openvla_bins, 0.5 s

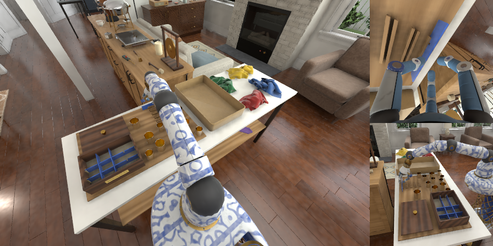R -241 -169 1025, -21 33 92, -48 -85 20, 29, tips 0 -23 146, 19 11 147, -19 11 146. Base. Camera 756, 0 -64 -77

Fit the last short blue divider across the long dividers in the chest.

127 141 144 128 128 128 21 128 133 128 122 124 127 131 126 128 128 128 128
